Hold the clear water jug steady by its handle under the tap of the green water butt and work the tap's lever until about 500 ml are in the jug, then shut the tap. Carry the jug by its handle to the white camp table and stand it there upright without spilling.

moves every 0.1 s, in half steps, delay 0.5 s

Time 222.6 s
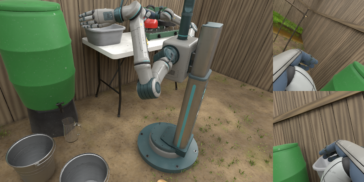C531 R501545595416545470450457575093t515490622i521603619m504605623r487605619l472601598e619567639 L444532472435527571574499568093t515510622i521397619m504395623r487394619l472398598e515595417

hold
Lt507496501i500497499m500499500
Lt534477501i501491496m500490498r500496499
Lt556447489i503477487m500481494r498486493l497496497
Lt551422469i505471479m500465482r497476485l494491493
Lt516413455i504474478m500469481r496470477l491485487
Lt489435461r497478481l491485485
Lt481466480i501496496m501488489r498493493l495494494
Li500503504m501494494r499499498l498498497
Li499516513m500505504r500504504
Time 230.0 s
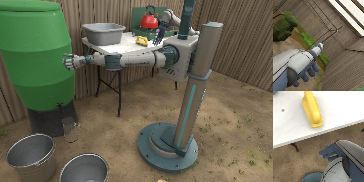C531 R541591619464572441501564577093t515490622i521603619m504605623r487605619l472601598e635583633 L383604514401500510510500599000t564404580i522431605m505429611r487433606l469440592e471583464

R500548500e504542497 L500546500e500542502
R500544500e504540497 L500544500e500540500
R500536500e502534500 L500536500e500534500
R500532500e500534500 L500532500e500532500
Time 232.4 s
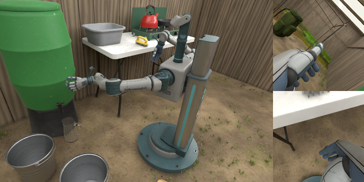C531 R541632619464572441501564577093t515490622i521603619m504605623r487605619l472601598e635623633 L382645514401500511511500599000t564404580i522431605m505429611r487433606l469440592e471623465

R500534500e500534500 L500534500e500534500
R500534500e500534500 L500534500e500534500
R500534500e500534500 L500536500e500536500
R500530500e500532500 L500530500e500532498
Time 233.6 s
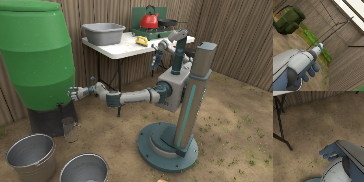C531 R541652619463572441501564577093t515490622i521603619m504605623r487605619l472601598e634644633 L382664514401500511511500599000t564404580i522431605m505429611r487433606l469440592e471644464

R500510500e500510500 L500510500e500508500
R500518500e500518500 L500518500e500518500
R500528500e502528500 L500528500e500528500
R500538500e502534500 L500538500e500534500
R500544500e504540497 L500546500e500538502
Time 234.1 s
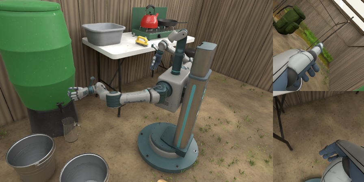C531 R541652619464572441501564577093t515490622i521603619m504605623r487605619l472601598e634644633 L382664514401500511511500599000t564404580i522431605m505429611r487433606l469440592e471644464

R500542500e504538497 L500542500e498538500
R500536500e502536500 L500538500e500536500
R500538500e500538500 L500536500e500536500
R500538500e500538500 L500538502e500536500
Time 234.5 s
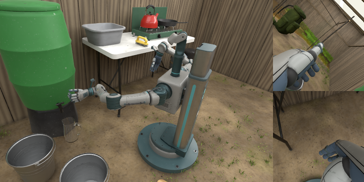C531 R541657619463572441501564577093t515490622i521603619m504605623r487605619l472601598e634647633 L382669514401500511511500599000t564404580i522431605m505429611r487433606l469440592e471647464

R500536500e500538500 L500538502e500536500
R500536500e500536500 L500536500e500536500
R500536500e500536500 L500536500e500536498
R500540500e502538500 L500540500e500538500
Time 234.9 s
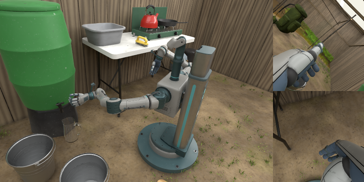C531 R541665619463572441501564577093t515490622i521603619m504605623r487605619l472601598e635656633 L382678514401500510510500599000t564404580i522431605m505429611r487433606l469440592e471656465

R500540500e500540500 L500540500e500540498
R500542500e500542500 L500540500e500542498
R500542500e500544500 L500542500e500544498
R500544500e500546500 L500544500e500546500
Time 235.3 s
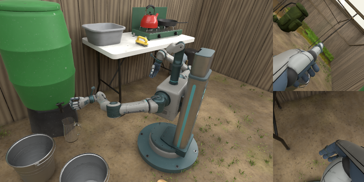C531 R541674619463572441501564577093t515490622i521603619m504605623r487605619l472601598e635664633 L382686514401500511511500599000t564404580i522431605m505429611r487433606l469440592e471663465

R500544500e500546500 L500544500e500544500
R500544500e500544500 L500544500e500544500
R500544500e500542500 L500542500e500542500
R500542500e500542500 L500542500e500542498
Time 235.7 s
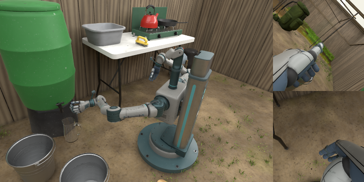C531 R541683618463572441501564577093t515490622i521603619m504605623r487605619l472601598e635672633 L382695514401500511511500599000t564404580i522431605m505429611r487433606l469440592e470672465

R500542500e500544500 L500542500e500544498
R500544500e500546500 L500546500e500546500
R500544500e500546500 L500546500e500544500
R500544500e500544500 L500546500e500544500
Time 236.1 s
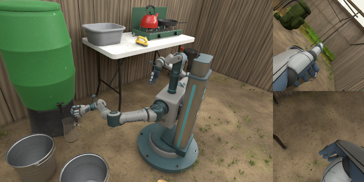C531 R541692618464572441501564577093t515490622i521603619m504605623r487605619l472601598e635682633 L382705514401500511511500599000t564404580i522431605m505429611r487433606l469440592e470682465

R500542500e500542500 L500542500e500542500
R500538500e498540500 L500536500e500540498
R500530500e496536503 L500528500e501538496
R500518500e496524503 L500518500e502526498
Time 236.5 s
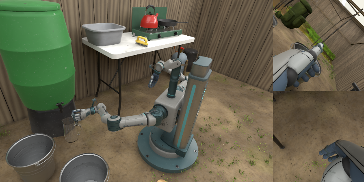C531 R541702619463572441501564577093t515490622i521603619m504605623r487605619l472601598e635692633 L382714514401500511511500599000t564404580i522431605m505429611r487433606l469440592e471691465

R498508500 L500508500
hold
hold
hold
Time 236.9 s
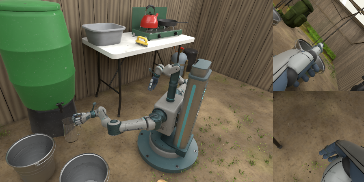C531 R541710618463572441501564577093t515490622i521603619m504605623r487605619l472601598e635701633 L382723514401500511511500599000t564404580i522431605m505429611r487433606l469440592e471701465

hold
L500522500500500502500
L500544502501500504500
L501570504502498508500
L501586506502498510500
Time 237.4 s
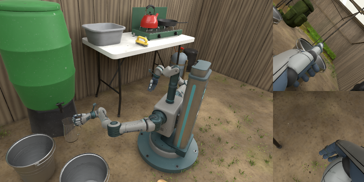C531 R540712619464572441501564577093t515490622i521603619m504605623r487605619l472601598e634704634 L382724514401500511511500599000t564404580i522431605m505429611r487433606l469440592e471704464

L501598506500498510500
L500594508500498510500e501556545
L497582515502500508500
L494570520501500504500
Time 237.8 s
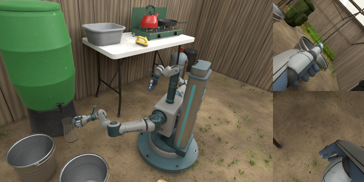C531 R540712619463572441501564577093t515490622i521603619m504605623r487605619l472601598e634704634 L382731515401497510510500599000t564404580i522431605m505429611r487433606l469440592e470706466

L492552522
L492538522
L493522518
L496514511
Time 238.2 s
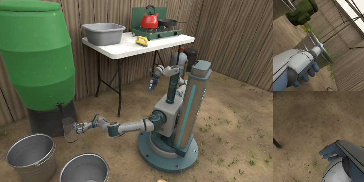C531 R540712619464572441501564577093t515490622i521603619m504605623r487605619l472601598e634704634 L382750516401489509509500600000t564404580i522431605m505429611r487433606l469440592e470715475

L499508504
hold
hold
L499498506500498500500
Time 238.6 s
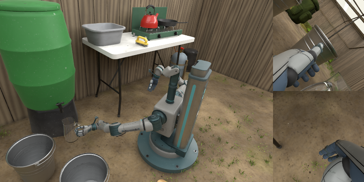C531 R540712619464572441501564577093t515490622i521603619m504605623r487605619l472601598e634704634 L380760521401488509509500600000t564404580i522431605m505429611r487433606l469440592e471724485

L499498515500496500500
L500500522500496500500
L501500524
L501500526500498500500
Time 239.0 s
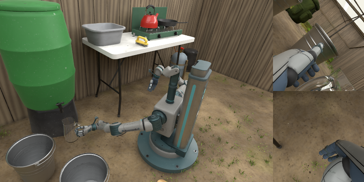C531 R540712619464572441501564577093t515490622i521603619m504605623r487605619l472601598e634704634 L380762522401488509509500600000t564404580i522431605m505429611r487433606l469440592e472725487

L501500524
L502500520
L500500512
hold
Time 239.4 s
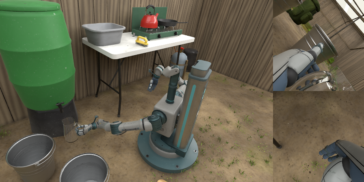C531 R540712619464572441501564577093t515490622i521603619m504605623r487605619l472601598e634704634 L380762525401488507507500600000t564404580i522431605m505429611r487433606l469440592e472726491

L500500502
Li499512493m500513492r501513492
hold
Li500512492m500513491r501512491
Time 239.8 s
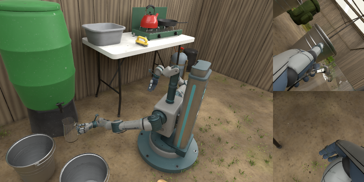C531 R540712619464572441501564577093t515490622i521603619m504605623r487605619l472601598e634704634 L380761530401488506506500600000t564404580i522431605m505429611r487433606l469440592e473727496

Li500511491m501512489r501512490
Li500512490m501513488r500512489
Li500499500m501513487r500512488
Lm500513486r500511486
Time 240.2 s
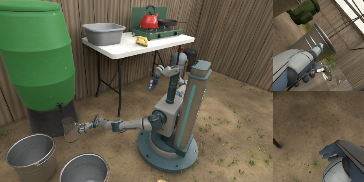C531 R540712619464572441501564577093t515490622i521603619m504605623r487605619l472601598e634704634 L380761530401488506506500600000t564404580i522437602m504436608r488440603l469439592e473727497

Li500500499m499500500r500499500l501502499
Lt498499500i500501499m499500500r501500500
Lt497498499i500502498m500500499r500500499l500503499
Lt497498499i500502498m501501498r500501498l500503499
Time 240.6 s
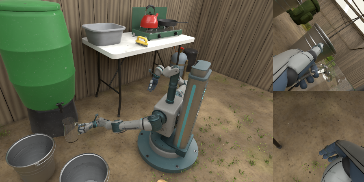C531 R540712619463572441501564577093t515490622i521603619m504605623r487605619l472601598e634704634 L380761530401488506506500600000t564404580i521451592m505452594r489456590l469440592e473727497

Lt497499499i500503497m500501497r500501498l500503498
Lt497499500i500503496m500501497r500501497l501503498
Lt496499500m500501498r500500498
L500500500t495498499m500501498r500501498
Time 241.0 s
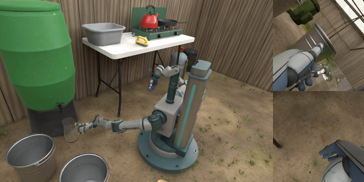C531 R540712619463572441501564577093t515490622i521603619m504605623r487605619l472601598e634704634 L380761530401488506506500600000t564404580i522449593m505457589r489460585l470441591e473727497

L498500500m500501498r500501498
L496500499t497499499m500500499r500500499l500502499
L496500499i500501498m500500499r500500499
L496500499t498499500i500501498m500501498r500501498l500501499
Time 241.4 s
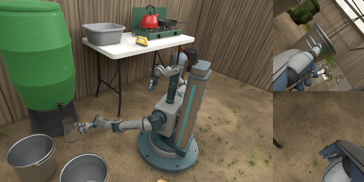C531 R540712619464572441501564577093t515490622i521603619m504605623r487605619l472601598e634704634 L380761530401488506506500600000t560402579i522451591m505459585r489462581l471445589e473727497

L496502499i500501498r500501498l500501499
L496502499i500501498m500501498
L498500498m500500499l500502499
Lt501500500i500501498m500500499r500500499l500502499
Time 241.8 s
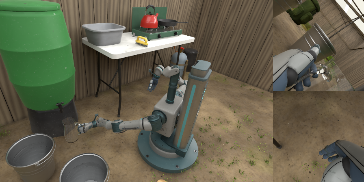C531 R540712619463572441501564577093t515490622i521603619m504605623r487605619l472601598e634704634 L379761530401488506506500600000t555400578i522452589m505460583r489462579l471446589e474728497

Li500501498m500500498l500502498
Li500502497m500500498r500500498l500502498
Li500502497m500500497l500502498
Li500501498
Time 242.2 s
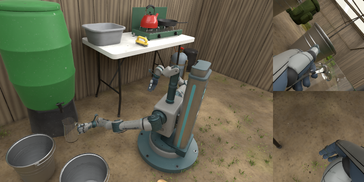C531 R540712619464572441501564577093t515490622i521603619m504605623r487605619l472601598e634704634 L378761530401488506506500600000t553399578i522453586m505461580r489463577l471448587e474728498

Lt499500500i500501498m500500498r500500498
L500494500
L498486500500500502500i500501498m500500498l500501499
L496476501501500506500
L496464501502500508500m500500499r500500499
L496452499500502508500i500501498l500501499
L493450493500508508500m500500498
L484462483497518507500i500501497r500500498l500501498
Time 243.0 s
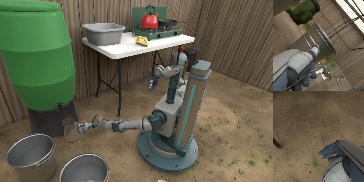C531 R540712619464572441501564577093t515490622i521603619m504605623r487605619l472601598e634704634 L378761530401488506506500600000t554400578i522455583m505461578r489463575l471451585e474728497

L477478474495526505500i500501497m500500497l500502498e491488433
L473486469493532505500
L477490468493532505500i500502496m500501495r500501496l501501498
L477486468493532505500l500501498
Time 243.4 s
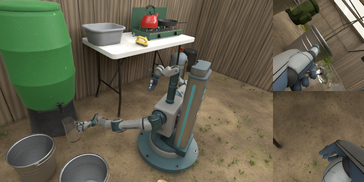C531 R540712619464572441501564577093t515490622i521603619m504605623r487605619l472601598e634704634 L378755530402483507507500600000t554400578i522456582m505462578r489463575l471452584e472725496

L480488469495534505500i500502495m500501495
L482490469495534505500m500501495r500501496l500501498
L484490469493532505500l500501498
L484490471495530505500m500500495r500501496
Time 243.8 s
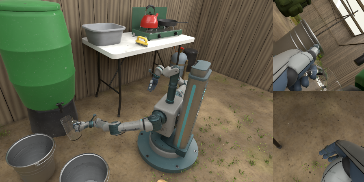C531 R540712619464572441501564577093t515490622i521603619m504605623r487605619l472601598e634704634 L374750525405480524524504597000t554400578i521457582m505462577r489464574l471454582e470721483

L486490472494528503500i500501495m500500495r500500496l500501498
L489490476496522503500m500500495r500500496
L492492479496518503500i501501495m500500495r500500496l500501498
L496494489498512502500m500500495
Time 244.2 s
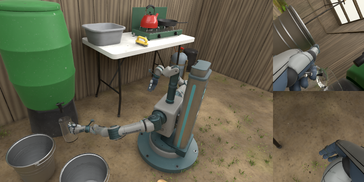C531 R540712619464572441501564577093t515490622i521603619m504605623r487605619l472601598e634704634 L370749520414479547546509588000t554400578i521458581m505465574r489465572l472455579e471718470

L498494492500506502500m500500495r500500496l500501498
Li500501495m500500495
L498494498m500500495r499500496l500501498
L498494500500500500500m500500495
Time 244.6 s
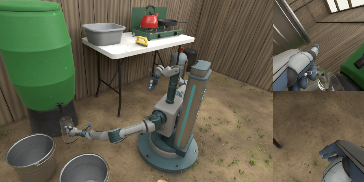C531 R540712619464572441501564577093t515490622i521603619m504605623r487605619l472601598e634704634 L367748514426479564562514577000t554400578i521459580m505466571r489467570l472456577e473716462

Li500501495m500500495r500500496l500501498
L500494498m500500495r500500496
Lm500500495l500501498
Lm500499495r500500496
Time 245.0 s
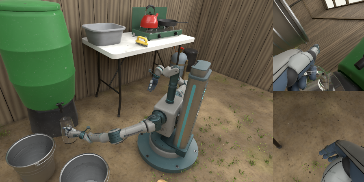C531 R540712619464572441501564577093t515490622i521603619m504605623r487605619l472601598e634704634 L367748513430479569567516573000t554400578i522460579m505468569r489468568l472457575e473716460

L500492502m500499495r500500496l500501498
Li500501495m500499495
L500492500m500499495r500500496
Lm500499495r500500496
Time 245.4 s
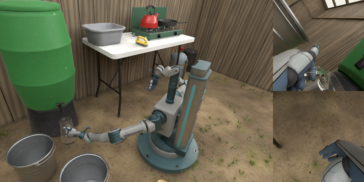C531 R540712619464572441501564577093t515490622i521603619m504605623r487605619l472601598e634704634 L367748513430480569567516573000t554400578i521460579m505470565r489469566l472458573e473716460

Lm500499495
Li501501495m500499495r500500496
L498496502504500501500m500499495
L498498502507500503500r500500496
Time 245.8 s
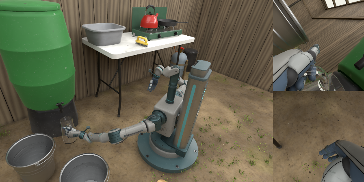C531 R540712619464572441501564577093t515490622i521603619m504605623r487605619l472601598e634704634 L367748513430480569567516573000t554400578i521461578m505471562r489471564l472459572e473716460

L496502503511496506500r500499496
L493506504518494507500i500501495r500499496
L489514508522494508500r500499496
L487520509522492508500
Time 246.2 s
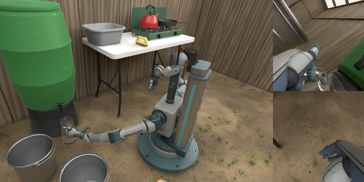C531 R540712619464572441501564577093t515490622i521603619m504605623r487605619l472601598e634704634 L367748513430480569567516573000t554400578i521461578m505472559r489472562l472459572e473716460

L491526508517494505500r499499496
L495522505
L500518500r500499496
L506516497r500499496
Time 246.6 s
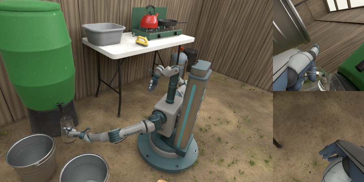C531 R540712619464572441501564577093t515490622i521603619m504605623r487605619l472601598e634704634 L366749513430472565565512575000t554400578i521462578m505473557r489473559l472459572e472718465

L507512495
L505508495r500499496
L505508495t501501500i500500499m500499502r500499502l500500501
L504504497497500496500t505502501i500492513m500491526r500491525l500495507
